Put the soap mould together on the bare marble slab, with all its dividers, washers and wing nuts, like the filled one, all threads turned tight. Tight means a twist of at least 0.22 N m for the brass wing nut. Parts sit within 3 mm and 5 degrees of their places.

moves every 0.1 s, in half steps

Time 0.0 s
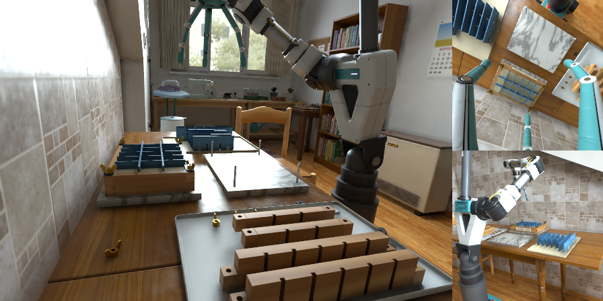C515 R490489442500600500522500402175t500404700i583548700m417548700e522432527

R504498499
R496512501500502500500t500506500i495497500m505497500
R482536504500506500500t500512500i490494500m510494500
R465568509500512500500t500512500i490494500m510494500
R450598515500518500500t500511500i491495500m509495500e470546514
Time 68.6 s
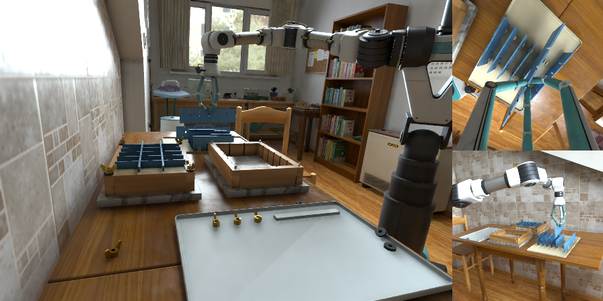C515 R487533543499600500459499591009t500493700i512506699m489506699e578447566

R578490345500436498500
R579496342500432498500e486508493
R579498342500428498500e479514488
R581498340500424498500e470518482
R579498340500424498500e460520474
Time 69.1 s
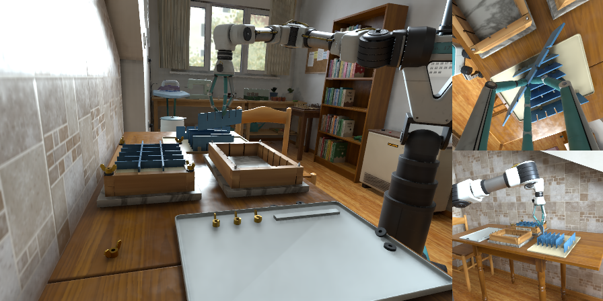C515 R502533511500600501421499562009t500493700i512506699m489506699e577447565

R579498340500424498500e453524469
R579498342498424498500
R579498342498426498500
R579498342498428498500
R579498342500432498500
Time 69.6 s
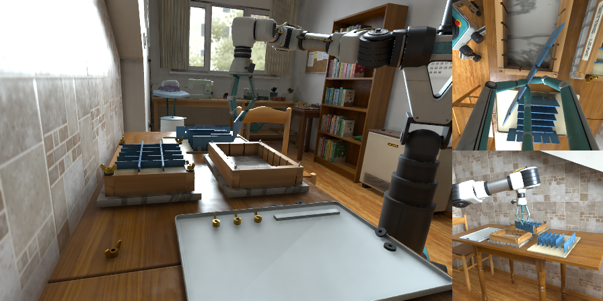C515 R517533478500600501401500513009t500493700i512506699m489506699e566452557

R578500345500438498500
R574502356500446500500
R561516383498458500500
R546528417498470500500
R527526453
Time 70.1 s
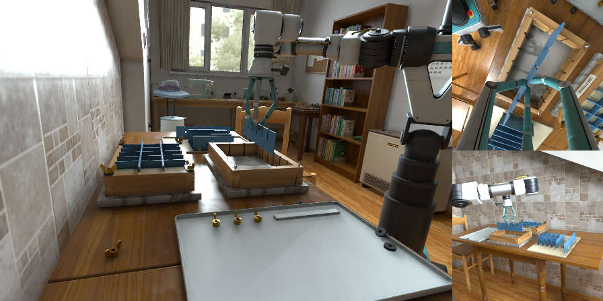C515 R529534453500600501402500479009t500493700i512506699m489506699e551461540

R514516479
hold
hold
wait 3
R502496502
R500496502
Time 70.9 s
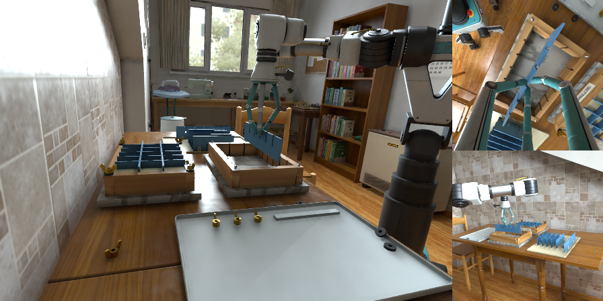C515 R531538448500600500403500474009t500493700i512506699m489506699e550463538

hold
hold
R502496502
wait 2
R501506504500502498500
R499514506499504496500
R499518506499504494500
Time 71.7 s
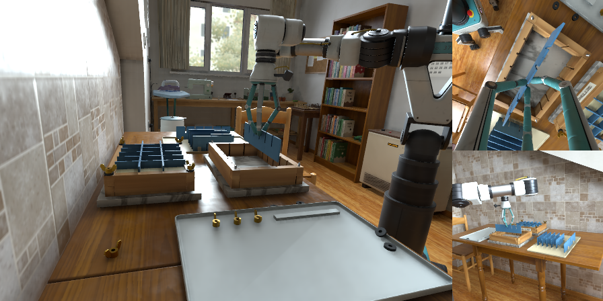C515 R531539449501600500403501475009t500493700i512506699m489506699e550462539

R501516504
R502516502
R504516501500500500500
hold
R502504500
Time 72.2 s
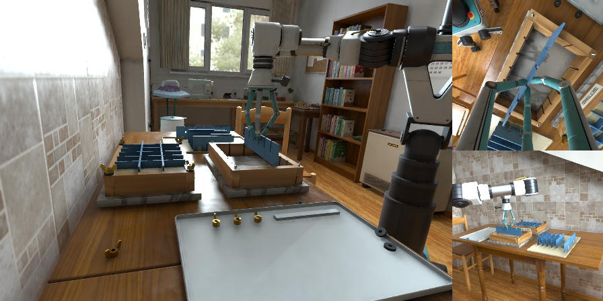C515 R531542449503600500403503476009t500493700i512506699m489506699e550462539

hold
R502498500
hold
hold
R504514501
R502532502
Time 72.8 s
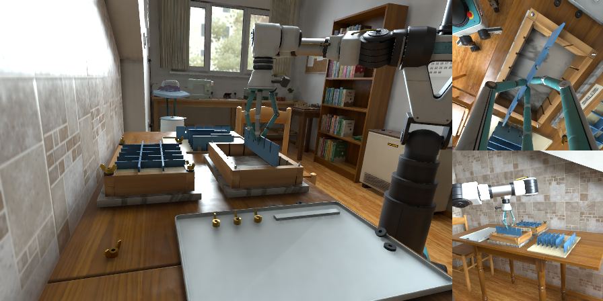C515 R530543449503600500403502476009t500493700i512506699m489506699e550462539

R502544502
R502546500
R502538500
R504530499
R502520500
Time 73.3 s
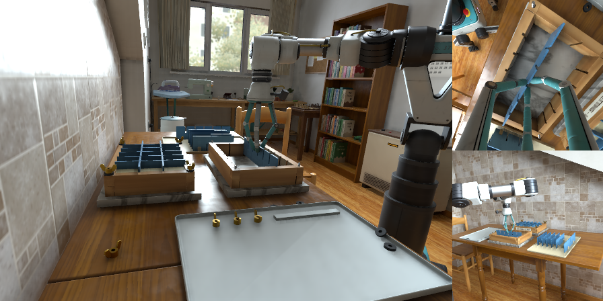C515 R530552449503600500403503476009t500493700i512506699m489506699e550463538

R502512502
R502504502
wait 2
Rt500501500i500501500m500501500
Rt500501500m500501500
Rt500499500i501500500m499500500
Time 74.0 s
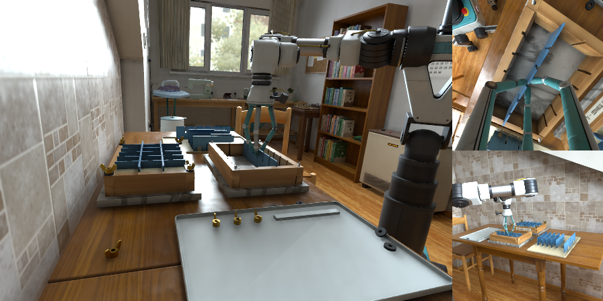C515 R530554449503600500403502476010t500493700i512507699m489507699e550464538

Rt500499500
Rt500498500i502500500m498500500
Rt500497500i503501500m497501500
Rt500493500i506503500m494503500
Rt500492500i504503500
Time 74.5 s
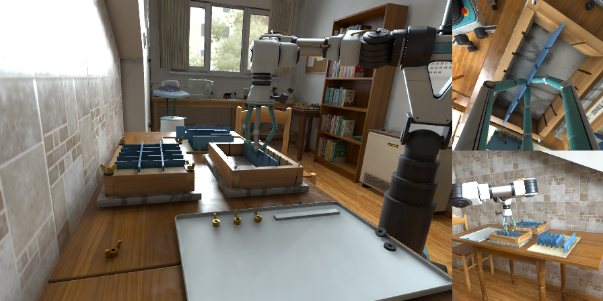C515 R530554449503600500403502476018t500488700i515508699m485508699e550464538

Ri501502500m498502500
Ri499500500m501500500
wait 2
R502498500
R500498498
R498496498
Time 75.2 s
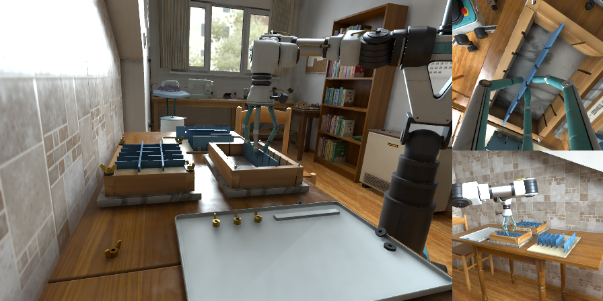C515 R530554449503600500403502476024t500482700i516509699m484509699e549464538

R498486498
R500474500
R500458500
R502448502
R502458502
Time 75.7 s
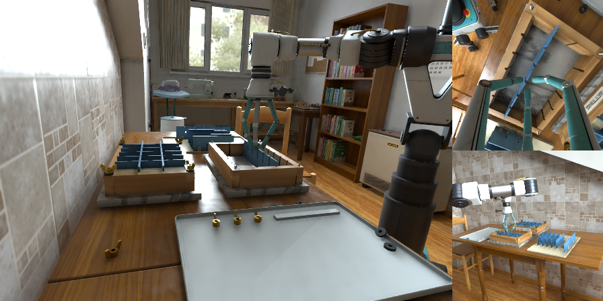C515 R530549449503600499403502476024t500482700i516509699m484509699e550463538

hold
R504490501
hold
R502496500
hold
R495494513500504500500
R484486540500512500500e518490527
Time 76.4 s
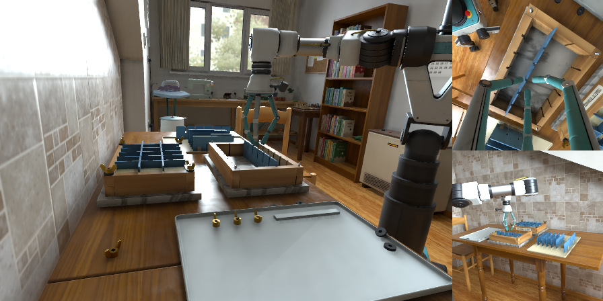C515 R530546449503600500403502476024t500482700i516509699m484509699e550463538

R468484578500522500500
R453486614500534500500
R442492641502546500500
R433496655502556500500
R430496660502562500500
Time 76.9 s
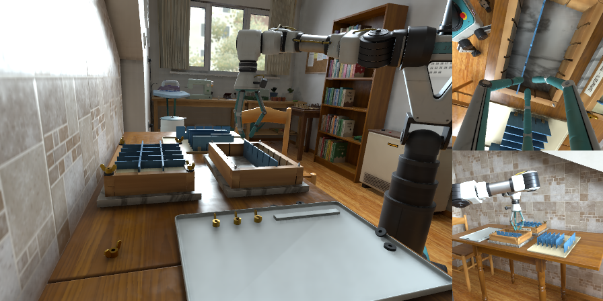C515 R520544471503600499400503500024t500482700i516509699m484509699e561454552

R428496662502566502500e563462558
R430496664502570502500e557470549
R430496664502572502500e549478539
R430498664502574502500e539482529
R430496662502574502500e529486520
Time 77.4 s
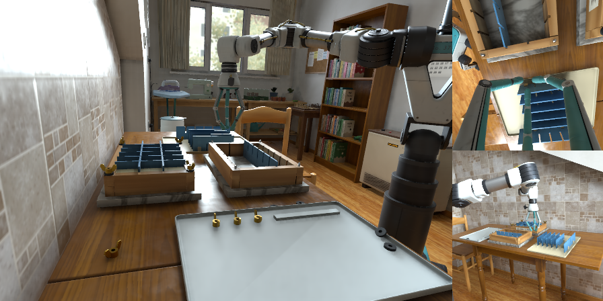C515 R505544504503600499412503547024t500482700i516509699m484509699e573448562

R430496662503572504500e519492514
R430496664503572504500e508500507
R430496664503568504500
R430496662502566502500
R432498660502560502500
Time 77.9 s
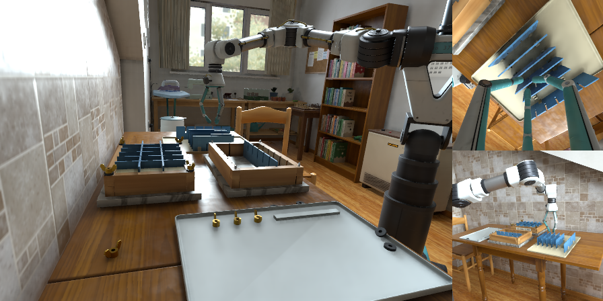C515 R490544537502600499446502584024t500482700i516509699m484509699e576446564

R433500655502554502500
R443512635505544503500
R458530601503532504500
R476536562503520504500
R488526531
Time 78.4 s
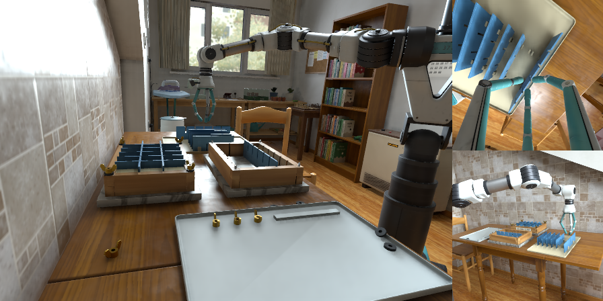C515 R480547562501600499472501596024t500482700i516509699m484509699e570451560

R497508513502504502500
hold
hold
R504498497
hold
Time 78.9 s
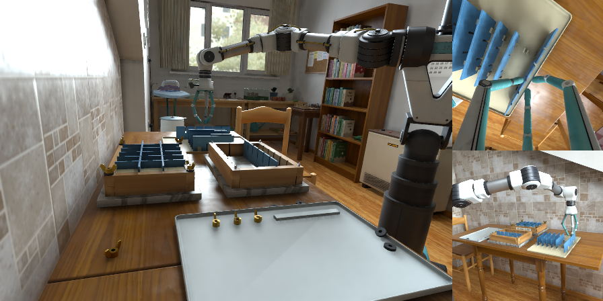C515 R479550564500600500475500597024t500482700i516509699m484509699e569452560

hold
hold
R505498497
hold
hold
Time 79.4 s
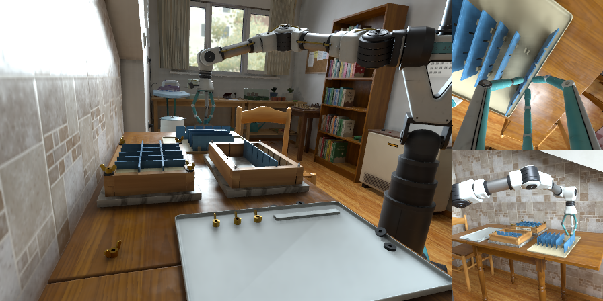C515 R479550564500600500474500597024t500482700i516509699m484509699e569452560

hold
R502508500t500499499
R502518502
R502528500t500499500
R502532500
R502530500
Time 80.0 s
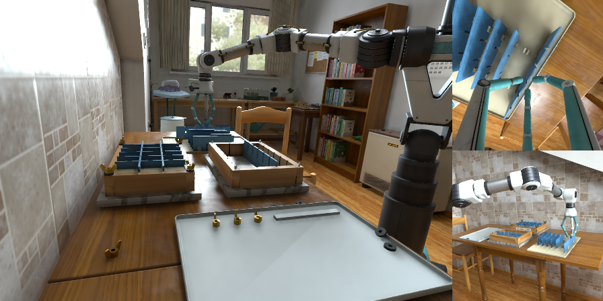C515 R479554564500600500474500597024t500481700i516509699m484509699e568453559

R502526500
hold
hold
R504500499
hold
hold
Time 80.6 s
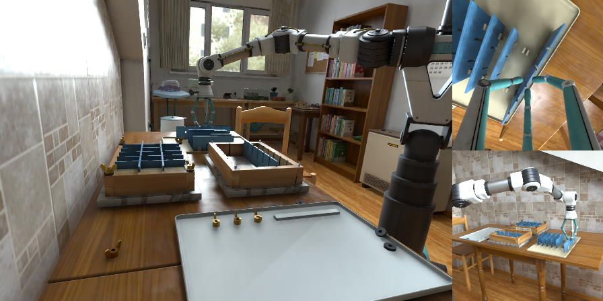C515 R478558564500600500474500597024t500481700i516509699m484509699e567454558

Rt500512500i495498500m505497500
hold
Rt500510500i496498500
hold
Rt500503499
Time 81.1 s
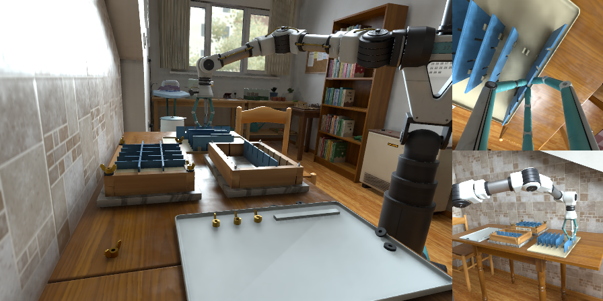C515 R478558564500600500474500597011t500492700i512507699m488507699e567454558

Rt500504499m501499501
Rt500504498i499499500m501498501
Rt500505498i499498500
Ri498497500m501496499
Ri498496500
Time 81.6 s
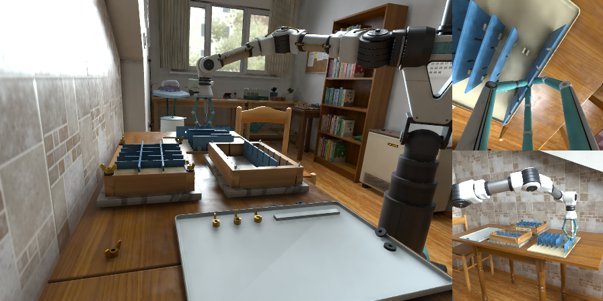C515 R478558564500600500474500597009t500494699i512507700m489507701e567454558

Rt500504499i498495499m501495497
hold
hold
R504464499
R504428499500498500500
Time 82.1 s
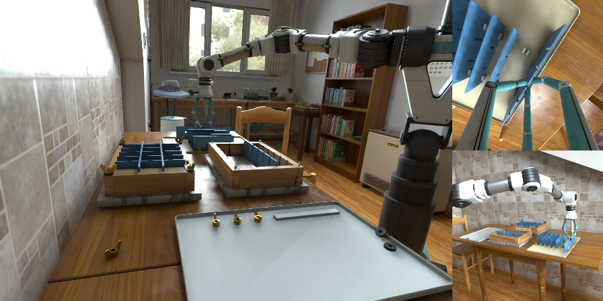C515 R478557564500600500474500597009t500493700i511506700m489506699e567454558

R507380492498496502500e515482513
R512356479498490500500
R526374437500478500500
R542414389500464500500
R554456350500450500500
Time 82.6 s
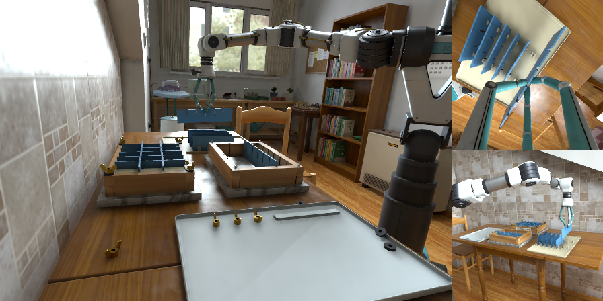C515 R481535556500600500464500593009t500493700i511506700m489506698e574447563

R559480332500442500500
R560492328500436498500
R561496326500432498500e481512490
R561498326500428498500
R561498326498426498500
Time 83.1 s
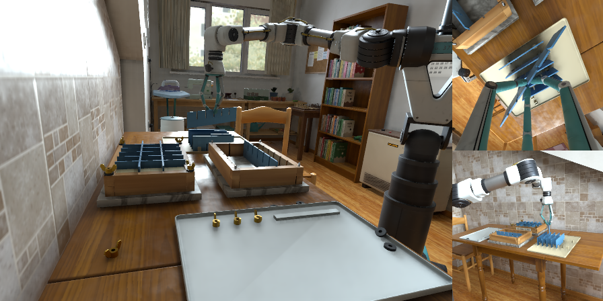C515 R491533525500600501431499573009t500493700i511506700m489506698e575445563

R561498326498426498500
R563498325498424498500
R563498325498426498500
R561496326498426498500e430548441
R562496328500430498500e426556432
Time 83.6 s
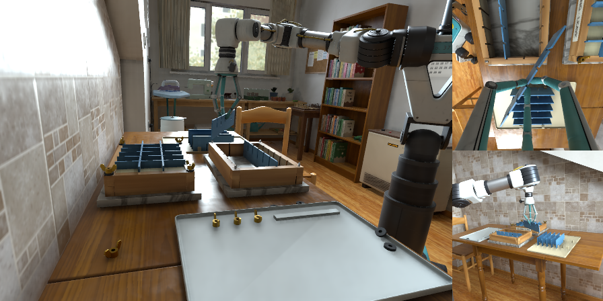C515 R504533486500600500403500523009t500493700i511506700m489506698e565450555

R562496328500432498500
R560498330500440500500
R557502337498446498500
R548516367498458500500
R537528404498470498500
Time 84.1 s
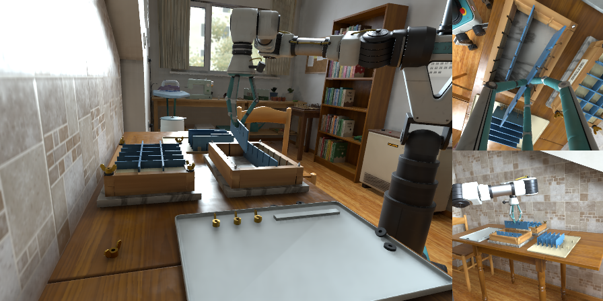C515 R515533452501600501402501481009t500493700i511506700m489506698e549463537

R523526446
hold
R505504493498498500500
hold
R502498502
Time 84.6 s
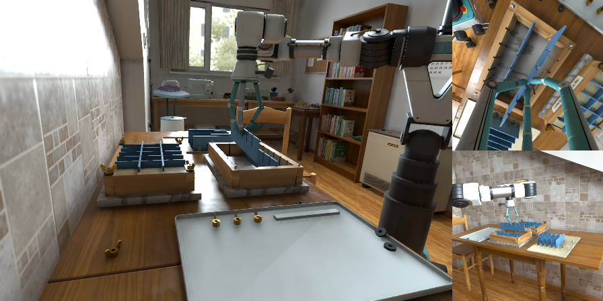C515 R517537445501600500403501474009t500493700i511506700m489506698e546466532

hold
R503502504500498498500
R501512504497496495500
R499520504496496493500
R499520504
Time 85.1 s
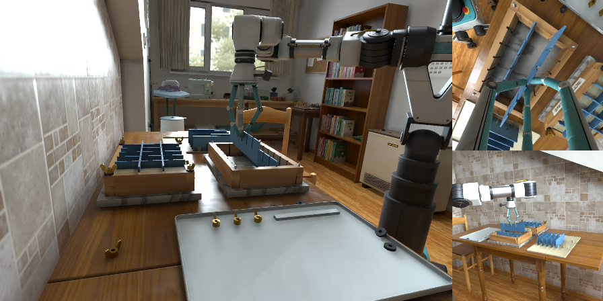C515 R517540445504600498404503472009t500493700i511506700m489506698e547466533

R500516502
R502516502
R504512501
R504508501
hold
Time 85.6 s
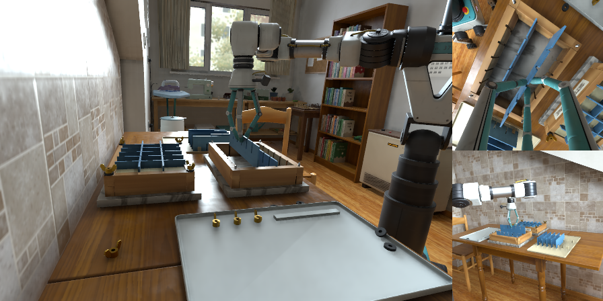C515 R517543445505600498404504472009t500493700i511506700m489506698e547466533

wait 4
R500496502
hold
hold
R502496502
hold
hold
R504514501
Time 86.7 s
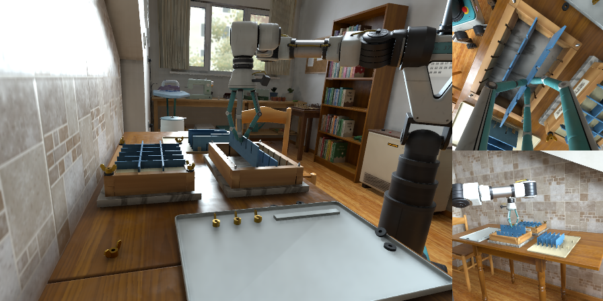C515 R517543446505600498404504472009t500493700i511506700m489506698e547466533

R502532502
R502544502
R502542500
R504536501
R504530501
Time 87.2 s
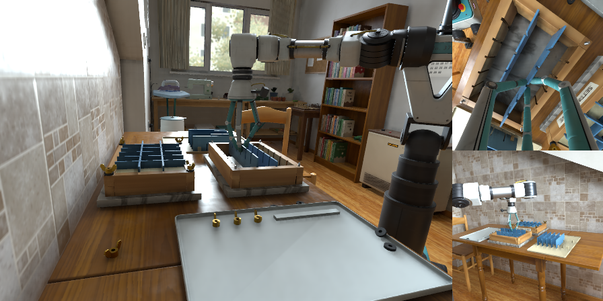C515 R517551446505600498404504472009t500493700i511506700m489506698e547467533

R502520502498500500500
R502512500
hold
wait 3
Rt500501500i500501500m500500501
Rt500501500i500500501m501500500
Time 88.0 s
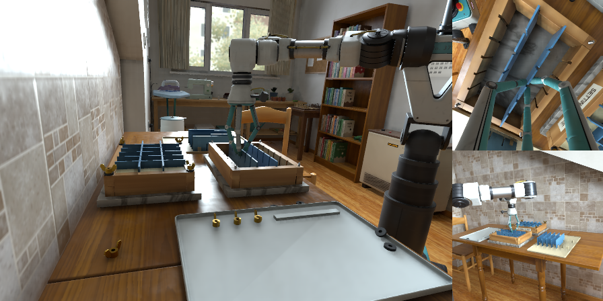C515 R517554446505600497404504472009t500493700i511506700m489506698e547467533

Rt500499500i501500500m499500500
R502498502t500498500i502500500m498500500
Rt500497499i503501499m497501499
Rt500497500i503501500m497501500
Rt500491500i504503500m494504500
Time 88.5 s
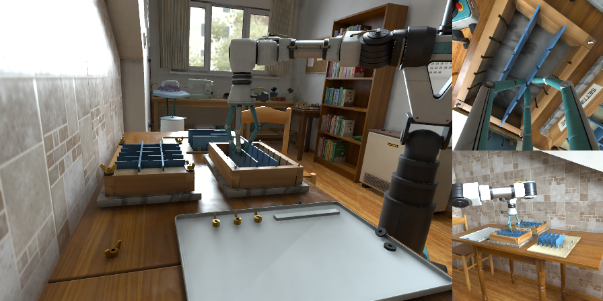C515 R517554446505600497404504472016t500489700i514508700m486507699e547467533

Ri502501500m496503501
Rm498502501
Rm502500501
Rm502499500
Rm502499500
R502496500
R498496498
R498492498
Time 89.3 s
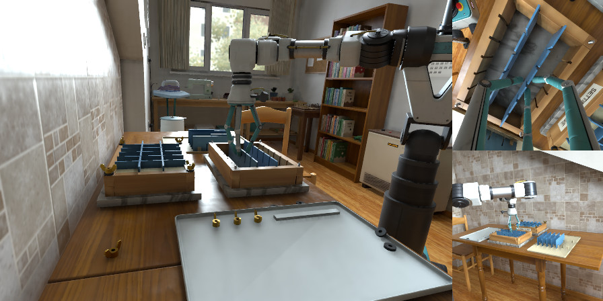C515 R516554446505600497404504472024t500482700i516509700m484509700e547467533

R498482498
R500466500
R502450500500500500500
R502450502
hold
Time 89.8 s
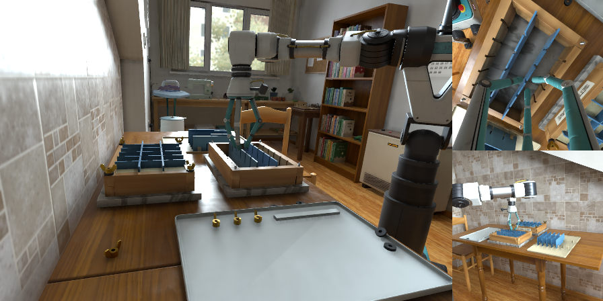C515 R516549446505600497404504472024t500482700i516509700m484509700e547466533

R502482502
hold
hold
hold
R495490526500492500500
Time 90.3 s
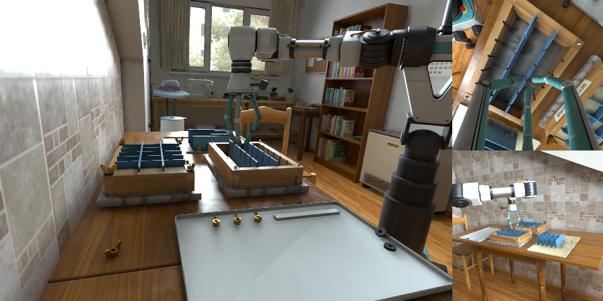C515 R516546446505600497404504472024t500482700i516509700m485509700e547466533

R485486554500482500500
R471484596500466500500
R461490625498454500500e545454570
R453494647498440500500e555448576
R451496655498432502500e558450574
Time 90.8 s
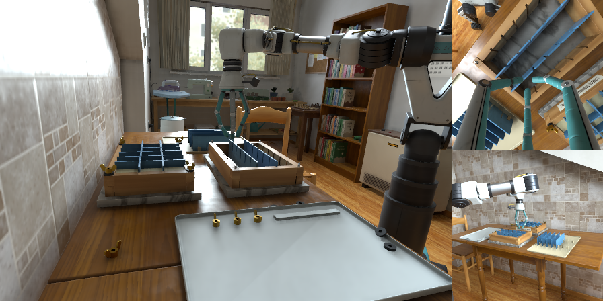C515 R509544467505600498416504447024t500482700i516509700m485509700e554458544

R452496659498424502500
R450496660498420502500
R450496660498418502500
R450496660499416504500
R450496660499416504500
